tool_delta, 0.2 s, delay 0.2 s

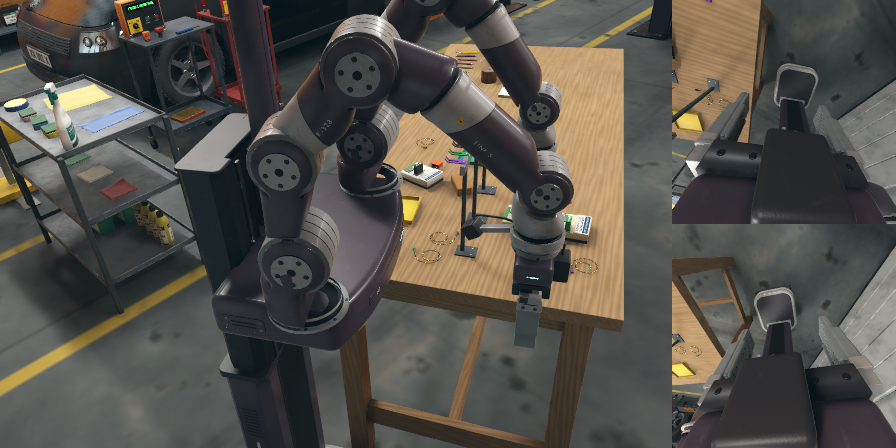R 224 627 647, 0 100 0, -31 0 -95, 94. L 309 661 953, 0 100 0, -31 0 -95, 94. Base. Camera 978, -5 56 82, 100 9 0

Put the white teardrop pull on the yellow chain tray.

R499500500500500500500 L495489498500500500460
